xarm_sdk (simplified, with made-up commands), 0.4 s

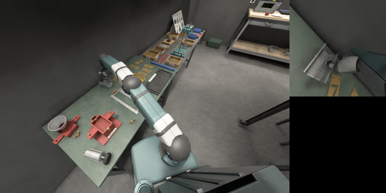R 747 301 52, -5 -25 -97, 75 63 -20, 0, tips 53 44 118, 21 45 120, 4 46 118. Base. Camera 12 154 648, 59 -15 -79, -25 -97 0
arm.set_servo_cartesian([747.4, 301.2, 51.9, -168.2, 9.1, 132.0])
arm.set_gripper_position(0)
arm.move_thumb(53.2, 43.5, 118.0)
arm.move_index(20.5, 45.4, 119.5)
arm.move_middle(4.5, 46.3, 118.3)
base.move(0.0, 0.0, 0.0)

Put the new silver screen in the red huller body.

arm.set_servo_cartesian([744.8, 303.1, 44.7, -168.3, 9.1, 132.0])
arm.move_thumb(53.3, 43.0, 117.4)
arm.move_index(20.5, 45.3, 119.5)
arm.move_middle(4.7, 46.5, 118.5)
